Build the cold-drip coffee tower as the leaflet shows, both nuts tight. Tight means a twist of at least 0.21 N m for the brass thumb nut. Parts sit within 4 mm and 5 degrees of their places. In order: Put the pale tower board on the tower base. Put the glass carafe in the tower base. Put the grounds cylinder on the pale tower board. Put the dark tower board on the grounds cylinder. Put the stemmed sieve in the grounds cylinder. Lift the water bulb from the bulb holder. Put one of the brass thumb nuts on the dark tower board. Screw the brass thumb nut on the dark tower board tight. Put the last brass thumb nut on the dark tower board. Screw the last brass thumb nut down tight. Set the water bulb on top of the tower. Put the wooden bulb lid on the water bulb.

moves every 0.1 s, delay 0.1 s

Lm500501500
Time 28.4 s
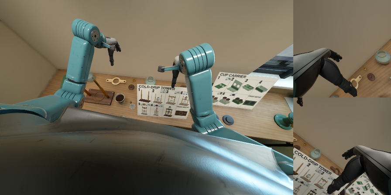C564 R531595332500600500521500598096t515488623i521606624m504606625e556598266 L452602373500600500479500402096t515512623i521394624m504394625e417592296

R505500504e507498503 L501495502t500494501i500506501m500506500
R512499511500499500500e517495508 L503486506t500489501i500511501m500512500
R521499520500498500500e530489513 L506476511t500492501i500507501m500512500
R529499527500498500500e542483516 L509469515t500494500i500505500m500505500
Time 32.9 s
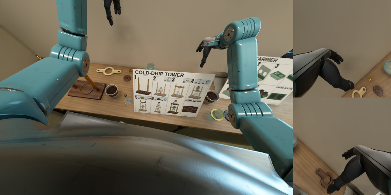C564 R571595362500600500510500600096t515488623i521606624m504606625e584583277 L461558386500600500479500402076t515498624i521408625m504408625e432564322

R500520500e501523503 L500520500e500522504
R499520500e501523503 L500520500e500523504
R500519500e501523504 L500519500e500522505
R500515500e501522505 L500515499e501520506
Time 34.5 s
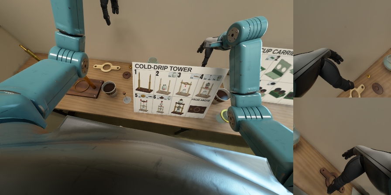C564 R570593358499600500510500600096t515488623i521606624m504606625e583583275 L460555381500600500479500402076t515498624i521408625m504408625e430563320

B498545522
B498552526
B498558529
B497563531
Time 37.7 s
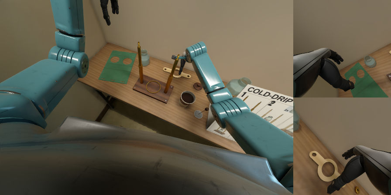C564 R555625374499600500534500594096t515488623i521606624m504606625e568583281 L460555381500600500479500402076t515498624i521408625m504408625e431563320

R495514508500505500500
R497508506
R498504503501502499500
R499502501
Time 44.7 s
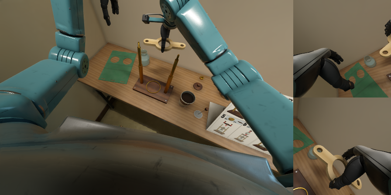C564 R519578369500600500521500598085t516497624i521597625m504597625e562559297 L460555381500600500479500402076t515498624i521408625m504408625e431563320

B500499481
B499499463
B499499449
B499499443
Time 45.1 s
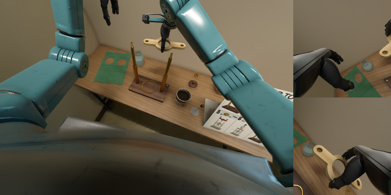C564 R519578369500600500521500598085t516497624i521597626m504597625e562559297 L460555381500600500479500402076t515498624i521408625m504408625e431563320

Rt499520501m501493500 B499499446
B499499457
R499499500 B500499473
hold
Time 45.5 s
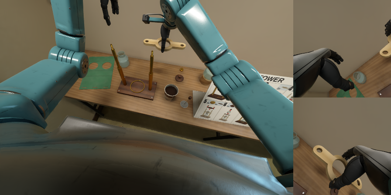C564 R519578369500600501521499598085t515497624i521597626m504597625e562559297 L460555381500600500479500402076t515498624i521408625m504408625e431563320

hold
hold
hold
hold
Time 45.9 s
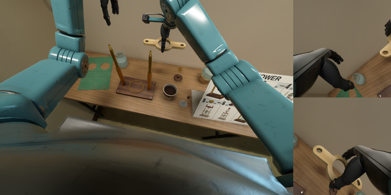C564 R519578369500600500521499598085t515497624i521597626m504597625e562559297 L460555381500600500479500402076t515498624i521408625m504408625e431563320

hold
hold
L498510503
L496521507500501500500
L494532512500502500500
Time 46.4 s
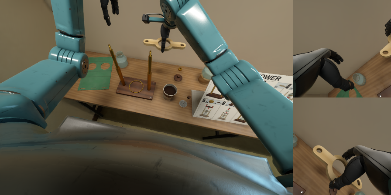C564 R519578369500600500521499598085t515497624i521597626m504597625e562559297 L460558382500600500479500402076t515498624i521408625m504408625e430565319

L493539515500503500500
L491545517500503500500
L490547518500502500500
L490548518500502500500
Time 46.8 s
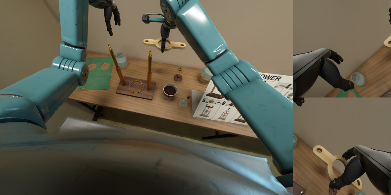C564 R519578369500600500521499598085t515497624i521597626m504597625e562559297 L457575388500600500475500403076t515498624i521408625m504407625e427572315

L491548518501503500500
L491548518501503500500
L491546517501503500500
L493540514
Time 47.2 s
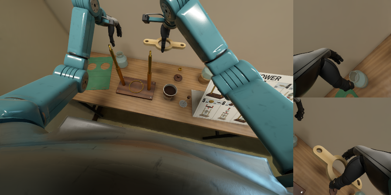C564 R519578369500600500521499598085t515497624i521597626m504597625e562559297 L453595396500600499471499404076t515498624i521408625m504407625e426577311

Rt502520501 L495531510501501500500
L497523506500501500500
L498517503500501500500
L500511502
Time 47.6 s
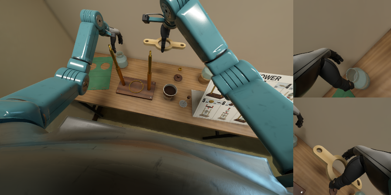C564 R519578369500600500521499598085t516497624i521597626m504597625e562559297 L451607400500600499469499405076t515498624i521408625m504407625e426578310

L500506501
hold
hold
hold
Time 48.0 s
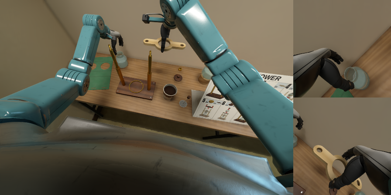C564 R519578369500600500521500598085t516497624i521597626m504597625e562559297 L451610400500600500469500405076t515498624i521408625m504407625e426578310

hold
Rt500520501 L499505500
L498511500501501500500
L499517500
L499520500
L500519499
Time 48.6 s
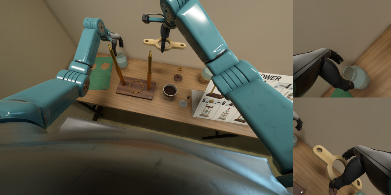C564 R519578369500600500521500598085t516497624i521597626m504597625e562559297 L450615400500600501468500405076t515498624i521408625m504407625e426580309

L500515500
L500511500
L501508500
L501506500
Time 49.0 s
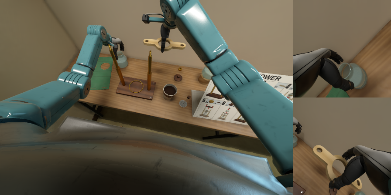C564 R519578369500600500521500598085t516497624i521597626m504597625e562559297 L450620400500600501468501405076t515498624i521408625m504407625e427581308

L500504500
L500502500
hold
hold
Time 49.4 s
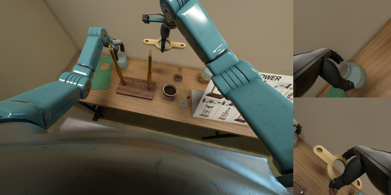C564 R519578369500600500521500598085t516497624i521597626m504597625e562559297 L450622400500600501468500405076t515498624i521408625m504407625e427581308

Lt500496500i500503500m500503500
Rt499520501i499485501m501493500 Lt500493500i500505500m500505500
Li500505500m500505500
Lt500494500i500505500m500505500
Lt500495500i500505500m500505500
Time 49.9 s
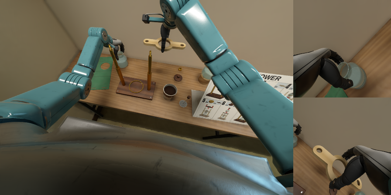C564 R519578369500600500521500598085t514497624i521597625m505597625e562559297 L450622400500600501468501405063t515492624i521414625m504413625e427581308

Lt500495500i500505500m500505500
Lt500496500i500505500m500505500
Lt500496500i500505500m500505500
Lt500496500i500505500m500505500
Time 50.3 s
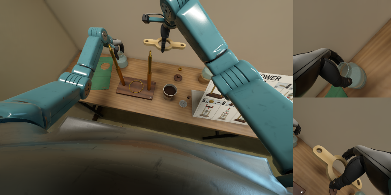C564 R519578369500600500521500598085t514497624i521597625m505597625e562559297 L450622400500600501468501405053t515487624i521420625m504419625e427581308

Lt500501500i500505500m500505500
Li500505500m500505500
Li500499500m500505500
Rt502520501 Lt500493500i500502500m500500499
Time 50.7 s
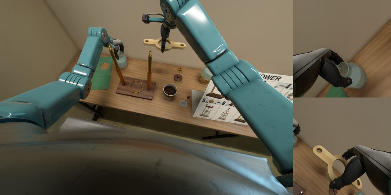C564 R519578369500600500521500598085t514497624i521597625m505597625e562559297 L450622400500600501468501405049t515488624i521424625m504425626e427581308

Lt501486499i500505499m500501499
Lt501481498i500510499m500503499
Lt501484498
Lt501484497i499511498m500506499
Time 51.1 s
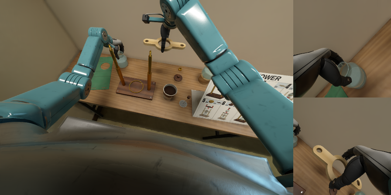C564 R519578369500600500521500598085t515497624i521596625m505597625e562559297 L450622400500600501468501405046t516485624i521424625m504424625e427581308

Lm500507499
hold
Lm500506499
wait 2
L500494500
L500487499
L500479500
L500473499
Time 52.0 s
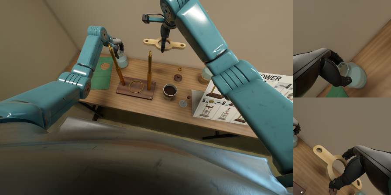C564 R519578369500600500521500598085t515497624i521596625m505597625e562559297 L451619400500600501468501405046t516485624i521424625m504424625e426581308

L501464498
L504457494
L509454487
L514455478
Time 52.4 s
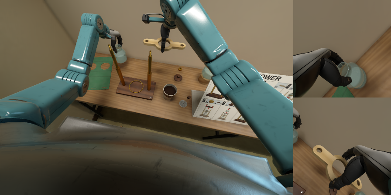C564 R519578369500600500521500598085t515497624i521596625m505597625e562559297 L452603398500600501468501405046t516485624i521424625m504424625e425578310

L520461470t500483498
L525470463
L528478458
L529482456
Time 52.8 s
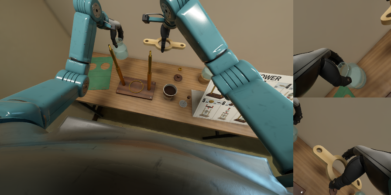C564 R519578369500600500521500598085t515497624i521596625m505597625e562559297 L460588385500600501468501405046t515485624i521424625m504424625e426581308

L530486455
L530489455
L530495454
L528502453
